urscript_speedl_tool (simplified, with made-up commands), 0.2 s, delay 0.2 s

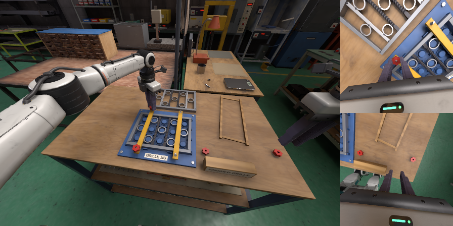R 375 310 189, 0 100 0, 100 0 -5, 28. L -101 424 480, -1 100 0, 67 0 -74, 27. Base. Head 3 45. Camera 1336, 0 70 71, 100 0 0

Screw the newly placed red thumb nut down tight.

right: speedl(in_tool([0.000, 0.000, 0.000, 0.00, 0.00, 0.00]), a=5)
right: rq_move(200)
left: speedl(in_tool([0.000, 0.000, 0.000, 0.03, -0.03, 2.20]), a=5)
left: rq_move(255)
set_base([0.000, 0.000, 0.00])
set_head([0.00, 0.00])
